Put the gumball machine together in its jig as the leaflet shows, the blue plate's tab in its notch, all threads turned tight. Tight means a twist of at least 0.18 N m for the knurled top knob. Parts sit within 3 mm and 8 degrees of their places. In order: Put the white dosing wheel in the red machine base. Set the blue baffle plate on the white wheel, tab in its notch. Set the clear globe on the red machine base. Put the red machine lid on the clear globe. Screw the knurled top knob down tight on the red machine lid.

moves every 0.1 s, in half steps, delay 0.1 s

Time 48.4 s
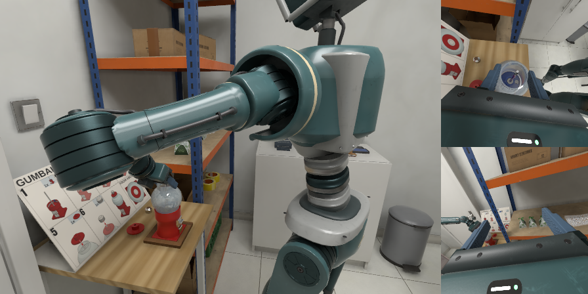C517 R557502518400507502502501600110e617571498 L457588426527570566593500462055e461524321

hold
hold
hold
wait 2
L498490490
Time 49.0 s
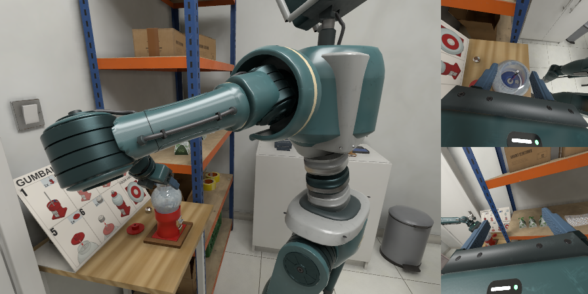C517 R557502518400507502502501600110e617571498 L457588426527570566593500462068e461524321

L493480479
L486464464
L475460450500498500478
L456482442500496500500
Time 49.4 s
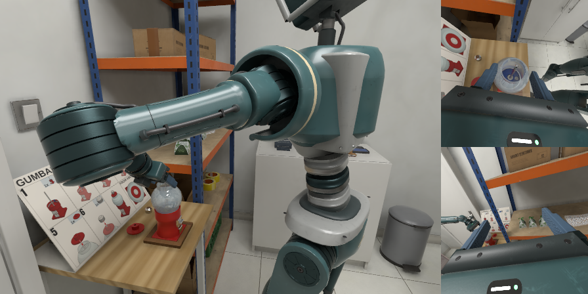C517 R557502518400507502502501600110e617571498 L456584421527570566593500462068e463520317

L439512438500496500500
L427536440500494500500
L426552451498492500500
L424564470498490500500
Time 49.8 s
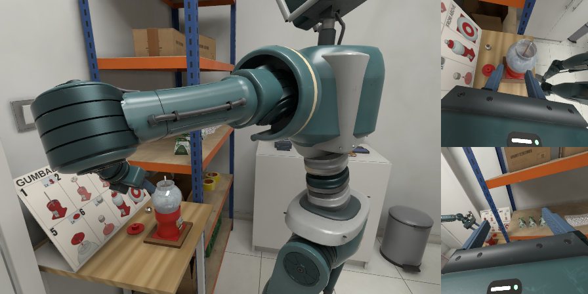C517 R557502518400507502502501600110e617571498 L443585408524570567594500466046e466515313

L429574493500490500500
L442580523500488500500
L458576550500488502500
L478564566500490502500
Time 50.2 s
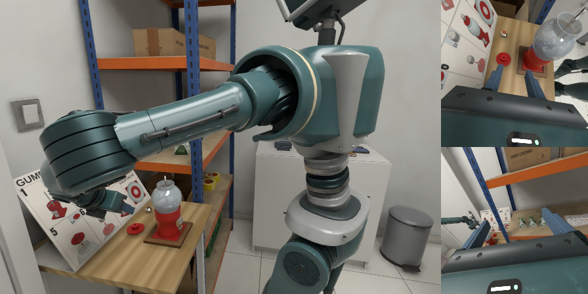C517 R557502518400507502502501600110e617571498 L428601406519571568596500473046e462525320

L493550569498492500500
L498532554498494500500
L499520533
L499508515500498502500
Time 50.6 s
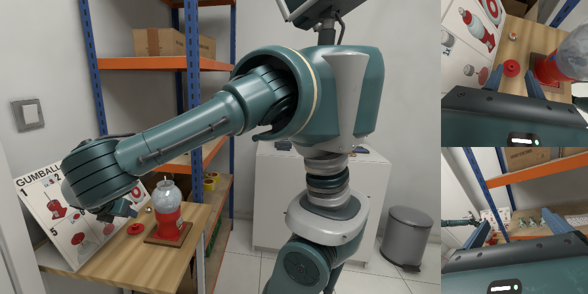C517 R557502518400507502502501600110e617571498 L425612420515571569598500478046e458536331

hold
hold
hold
hold
L501508504
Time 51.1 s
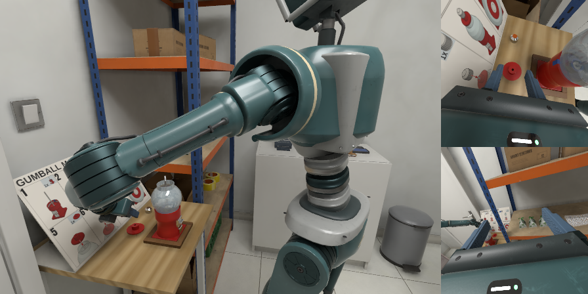C517 R557502518400507502502501600110e617571498 L425613422514571569598501479046e458537332

L502518510
L505528515e494514520
L507536521
L503536522
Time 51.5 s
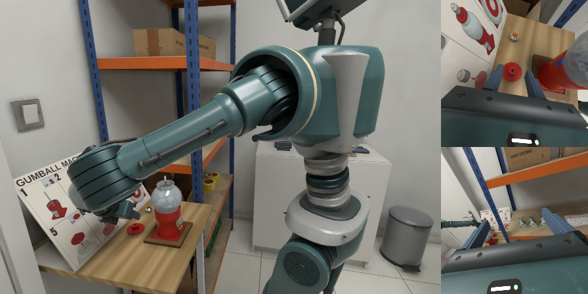C517 R557502518400507502502501600110e617571498 L426617424514571569598500479046e457539335

L504536520
L503530514
L502526510
L501522506
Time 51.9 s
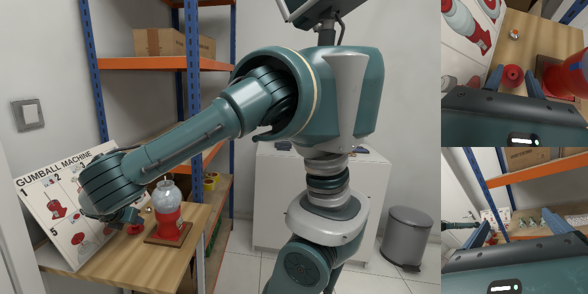C517 R557502518400507502502501600110e617571498 L427625428514571569598500479046e457544340

L501516506
L501508504
hold
hold
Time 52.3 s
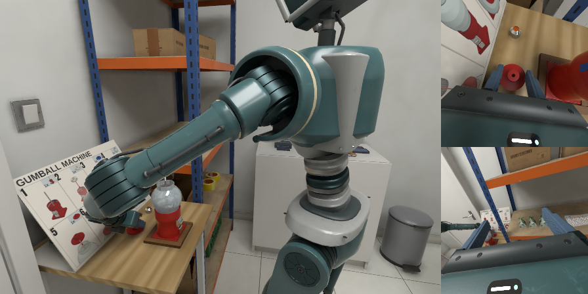C517 R557502518400507502502501600110e617571498 L427628429514571569598500479046e458547342

L500500498500500500460
L500500498500500500460
L500500500500500500460
L500500500500500500464
